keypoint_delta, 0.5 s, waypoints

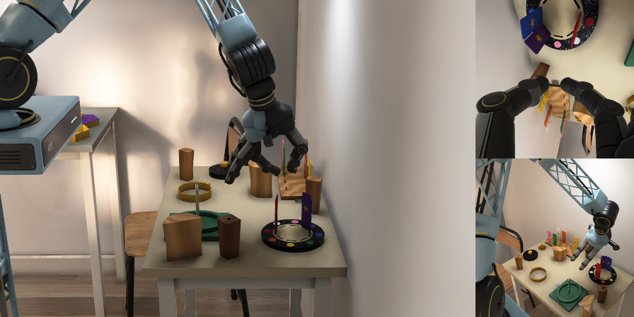R 102 501 1330, 28 93 26, -96 24 16, 15, tips 0 -20 176, 30 124 157, 0 18 178, -30 124 157. Camera 1462, 0 34 94, 100 1 0

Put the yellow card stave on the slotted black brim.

R500500500630467479370533521t500431502i500466521m500569501r500466521
